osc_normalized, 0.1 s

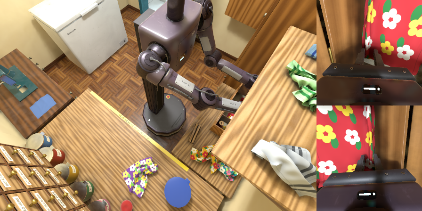R 681 54 886, 41 24 -88, 91 -1 42, 26. L 683 208 884, 42 -6 -91, -91 0 -42, 26. Base. Camera 386 -531 1879, -28 31 -91, 80 60 -4

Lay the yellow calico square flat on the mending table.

[-0.005, 0.001, 0.012, 0.000, 0.000, 0.000, 0.54, -0.006, -0.001, 0.014, 0.000, 0.000, 0.000, 0.52, 0.000, 0.000, 0.000]
